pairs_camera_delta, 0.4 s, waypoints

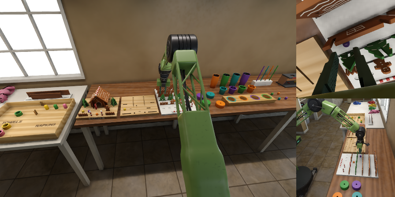R 131 -47 1230, 0 81 59, 100 3 -3, 32. Base. Camera 757, 0 -80 -60

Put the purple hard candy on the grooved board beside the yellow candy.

position x=+3 y=+42 z=+34 rotation rx=+0.6 ry=+3.2 rz=+2.3 | base forward=+0 left=+0 turn_left=+0.0
